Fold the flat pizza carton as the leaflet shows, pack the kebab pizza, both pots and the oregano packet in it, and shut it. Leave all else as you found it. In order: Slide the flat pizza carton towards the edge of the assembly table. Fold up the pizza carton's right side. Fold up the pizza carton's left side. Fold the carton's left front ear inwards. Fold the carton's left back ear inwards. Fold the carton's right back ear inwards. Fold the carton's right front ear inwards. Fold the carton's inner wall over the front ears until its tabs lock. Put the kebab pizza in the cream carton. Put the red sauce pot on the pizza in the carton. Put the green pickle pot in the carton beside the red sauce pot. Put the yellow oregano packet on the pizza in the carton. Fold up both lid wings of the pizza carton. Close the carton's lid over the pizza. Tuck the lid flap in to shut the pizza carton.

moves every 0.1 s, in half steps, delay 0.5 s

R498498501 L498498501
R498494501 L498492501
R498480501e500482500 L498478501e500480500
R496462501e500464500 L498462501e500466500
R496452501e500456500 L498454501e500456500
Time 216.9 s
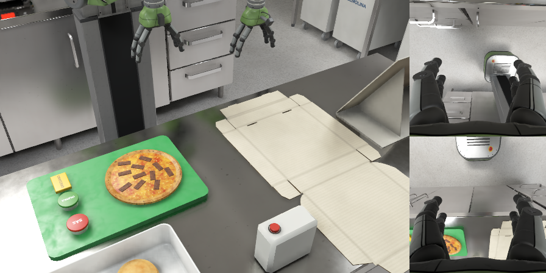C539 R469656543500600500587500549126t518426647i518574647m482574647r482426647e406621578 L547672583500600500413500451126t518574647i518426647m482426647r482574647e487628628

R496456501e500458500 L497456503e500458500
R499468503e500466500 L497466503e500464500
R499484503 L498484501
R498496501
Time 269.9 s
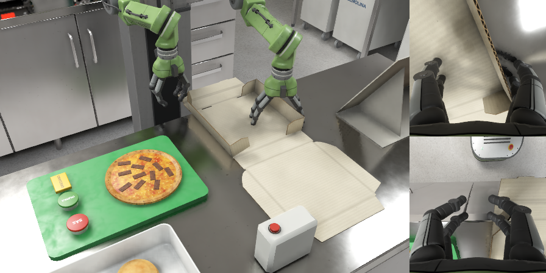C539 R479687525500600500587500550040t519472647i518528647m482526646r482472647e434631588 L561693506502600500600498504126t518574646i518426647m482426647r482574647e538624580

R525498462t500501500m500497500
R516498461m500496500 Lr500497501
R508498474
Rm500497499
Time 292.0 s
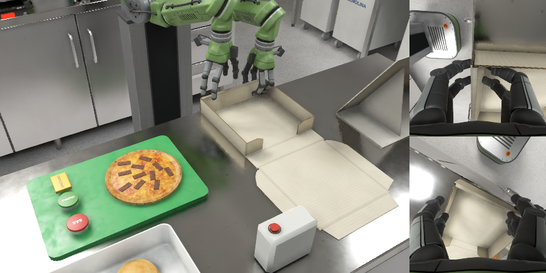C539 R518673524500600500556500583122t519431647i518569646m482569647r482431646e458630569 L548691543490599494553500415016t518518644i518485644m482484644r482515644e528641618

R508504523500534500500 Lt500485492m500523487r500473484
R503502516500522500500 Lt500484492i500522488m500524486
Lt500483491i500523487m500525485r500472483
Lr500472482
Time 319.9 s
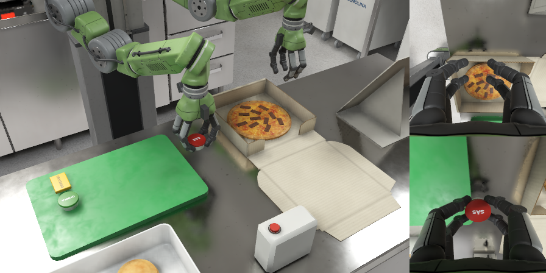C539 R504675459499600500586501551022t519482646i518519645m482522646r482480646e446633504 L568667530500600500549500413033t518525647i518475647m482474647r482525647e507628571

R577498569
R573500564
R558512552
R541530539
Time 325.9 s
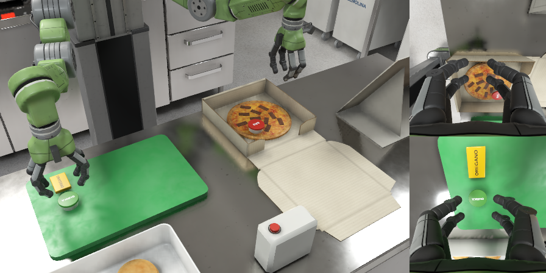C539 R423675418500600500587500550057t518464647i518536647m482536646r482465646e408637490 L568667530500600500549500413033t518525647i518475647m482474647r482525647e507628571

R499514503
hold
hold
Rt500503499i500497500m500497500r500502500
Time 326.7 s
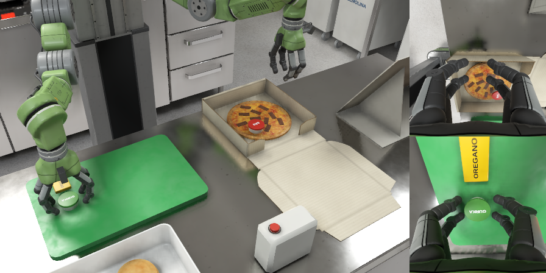C539 R424690418500600500587500550056t518464647i518536647m482536646r482465646e408642492 L568667530500600500549500413033t518525647i518475647m482474647r482525647e507628571

Rt500505500i500495500m500495500r500504500
Rt500504500i500495500m500495500r500504500
Rt500504500i500495500m500495500r500504500
Rt500504500i500495500m500495500r500504500
Rt500504500i500495500m500496500r500504500
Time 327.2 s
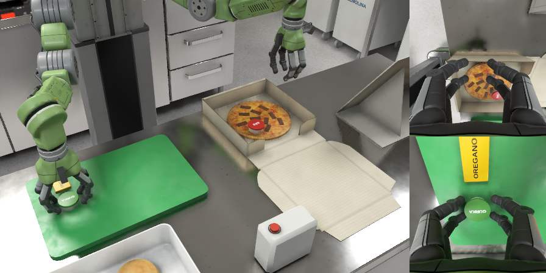C539 R424690418500600500587500550046t518470646i518531647m482531646r482469646e408642492 L568667530500600500549500413033t518525647i518475647m482474647r482525647e507628571

Rt500501500i500495500m500501500r500504500
Rt500499500i500495500m500501500r500499500
Rt500502499i500497499m500496499r500502499
Rt500506499i500492498m500490498r500508498
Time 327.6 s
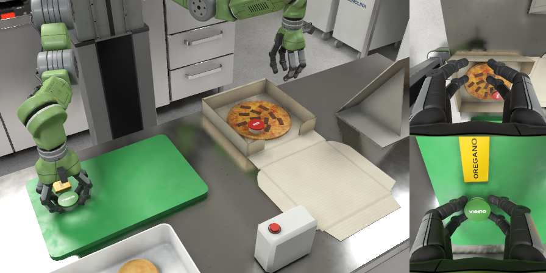C539 R424690418500600500587500550034t518475646i518525647m482525646r482474646e408642492 L568667530500600500549500413033t518525647i518475647m482474647r482525647e507628571

R498494501t500507498i500491496m500489497r500510497
R498472501i500492497
R499448503r500510497
R499436503t500505499
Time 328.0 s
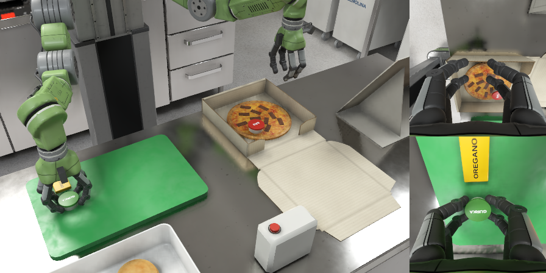C539 R424690418500600500587500550028t518476647i518521647m482525647r482476647e408642492 L568667530500600500549500413033t518525647i518475647m482474647r482525647e507628571

R499438503i500492497m500490497
R501460502t500506498m500489497r500511497
R501484502i500491497
hold
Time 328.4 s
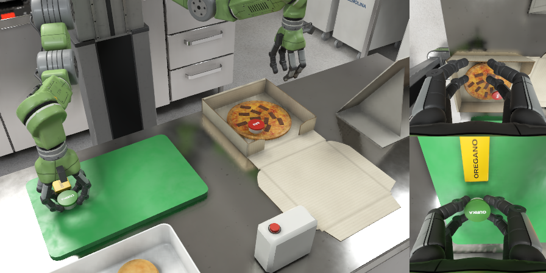C539 R424687418500600500587500550023t518480646i518518646m482522646r482477646e408641491 L568667530500600500549500413033t518525647i518475647m482474647r482525647e507628571

Rr500512497
Rt500506498m500488496
hold
R497498503i500490497
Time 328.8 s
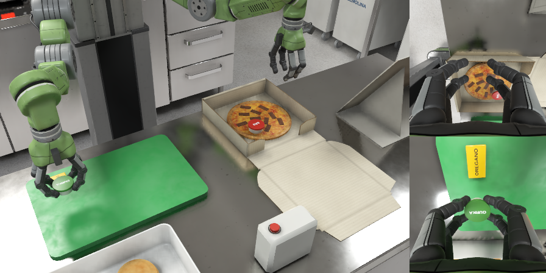C539 R424676418500600500587500550022t518480646i518518645m482521646r482478646e408637490 L568667530500600500549500413033t518525647i518475647m482474647r482525647e507628571

Rr500512496
Rm500488496
hold
hold
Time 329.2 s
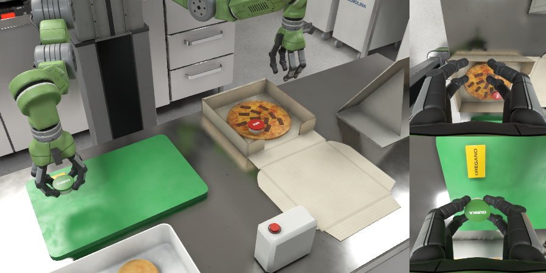C539 R424676418500600500587500550022t519480646i518518645m482521646r482478646e408636490 L568667530500600500549500413033t518525647i518475647m482474647r482525647e507628571

R533498529
R568496555
R585496568
R587496567
R586498565
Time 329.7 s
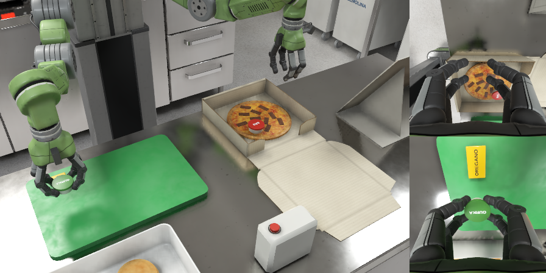C539 R423676418500600500587500550022t519480646i518518646m482521646r482478646e408636490 L568667530500600500549500413033t518525647i518475647m482474647r482525647e507628571

R584500564
R582498565
R582498565
R584498564
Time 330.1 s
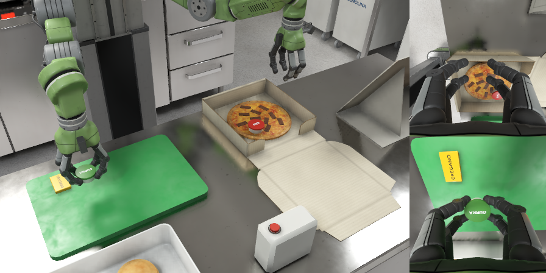C539 R437675428500600500587500550021t519480646i518518646m482521646r482478646e412638496 L568667530500600500549500413033t518525647i518475647m482474647r482525647e507628571

R584498566
R584496566
R582498565
R582498565
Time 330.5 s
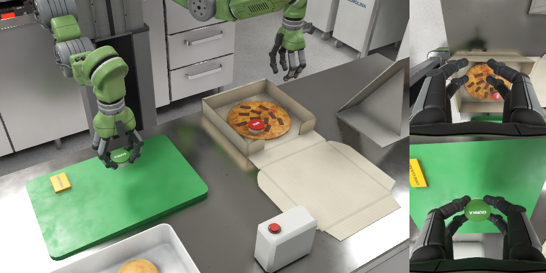C539 R455675442500600500587501550022t519480646i518518646m482521646r482478646e417640503 L568667530500600500549500413033t518525647i518475647m482474647r482525647e507628571

R582496565
R582496565
R582498565501498497500
R584498564i501491498m501487496
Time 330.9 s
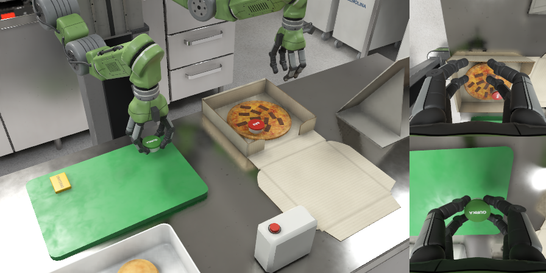C539 R476675457499600500587501550022t519480646i518518646m482521646r482478646e426640509 L568667530500600500549500413033t518525647i518475647m482474647r482525647e507628571

R584496564
R582496565
R580496565
R580496565
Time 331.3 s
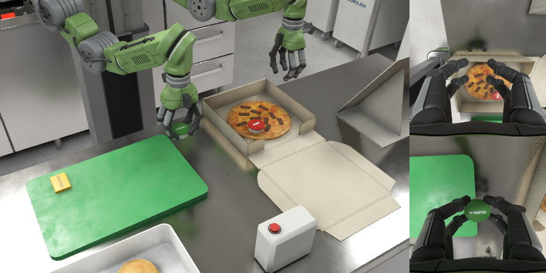C539 R494675471499600500586501550022t519480646i518518646m482521646r482478646e435640512 L568667530500600500549500413033t518525647i518475647m482474647r482525647e507628571

R581496563
R580496561
R575500559
R559514549
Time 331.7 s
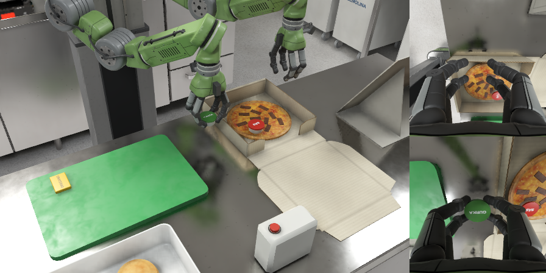C539 R510675483499600500586500551022t519480646i518518646m482521646r482478646e443639514 L568667530500600500549500413033t518525647i518475647m482474647r482525647e507628571

R542532536
R522548520t499507498i501491497m501487496r501512497
R506556506
R497552499i501491497m501487496r501512497
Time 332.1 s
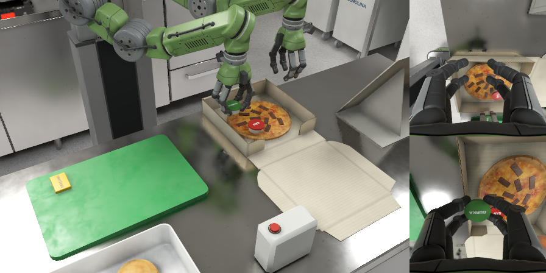C539 R528675496499600500586501551022t519480646i518518646m482521646r482478646e456634518 L568667530500600500549500413033t518525647i518475647m482474647r482525647e507628571

R495538498t500505499i501493498m501490497r501509498
R496520499t500502499i500498499m500497499r500503499
R496506501500498500500t500499500i500501500m500501500r500499500
Rt500499500i500501500m500501500
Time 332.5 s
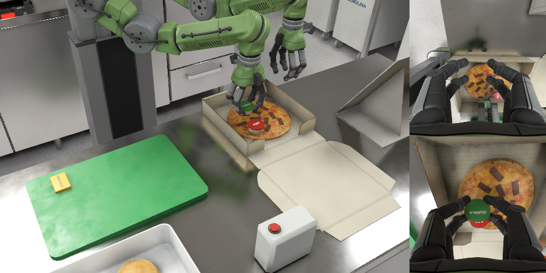C539 R536683503499600500586500551021t518481646i518518646m482521646r482478646e462630521 L568667530500600500549500413033t518525647i518475647m482474647r482525647e507628571

Rt500498500i500502500m500501500r500499500
Rt500498500i500502500m500502500r500498500
Rt500494500i500507500m500506500r500494500
Rt500488500i500515500m500512500r500488500
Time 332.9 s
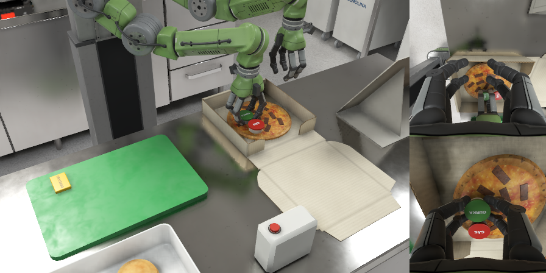C539 R536690503500600500586500551023t518480646i518519646m482522646r482477646e461631521 L568667530500600500549500413033t518525647i518475647m482474647r482525647e507628571

Rt500488500i500514500m500511500r500489500
Ri500509500r500494500
hold
Rr500499500
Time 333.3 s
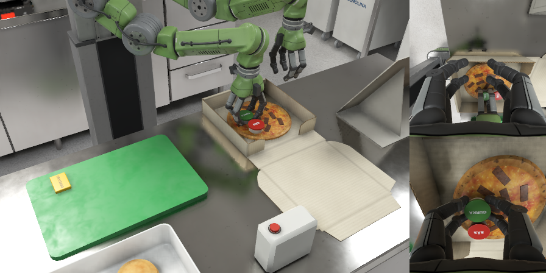C539 R536690503500600500586500551030t518476646i518522646m482525646r482474646e461631521 L568667530500600500549500413033t518525647i518475647m482474647r482525647e507628571

R497492499
R495454498
R488416496
R460418482
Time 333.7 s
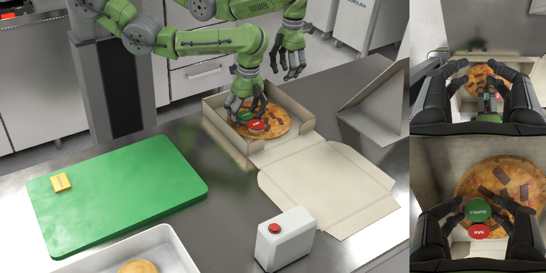C539 R536690503500600500586500551055t518464646i518535646m482536646r482465646e461631521 L568667530500600500549500413033t518525647i518475647m482474647r482525647e507628571

R428446464
R407476452
R401492447
R399498446
R399498446
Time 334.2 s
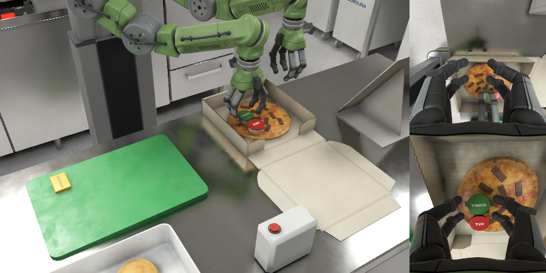C539 R535679502500600500586500551056t518464646i518536646m482536646r482464646e460632520 L569667530500600500549500413033t518525647i518475647m482474647r482525647e507628571

R399500446
R399500446
R399500446
R399500446
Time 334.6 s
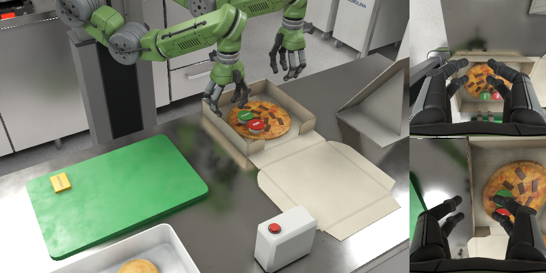C539 R516674492501600500586499551056t518464646i518536646m482536646r482464646e446639517 L568667530500600500549500413033t518525647i518475647m482474647r482525647e507628571

R397500447
R397500447
R399500446
R399500446
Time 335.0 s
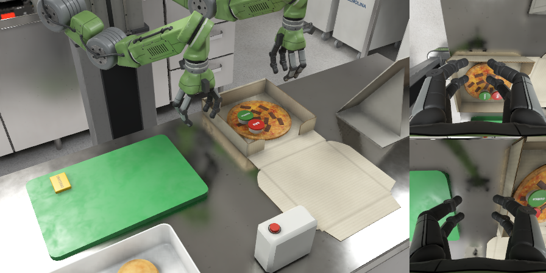C539 R498674482501600500586499551056t518464646i518536646m482536646r482464646e435640516 L568667530500600500549500413033t518525647i518475647m482474647r482525647e507628571

R399500446
R399500446
R399500446
R399500448
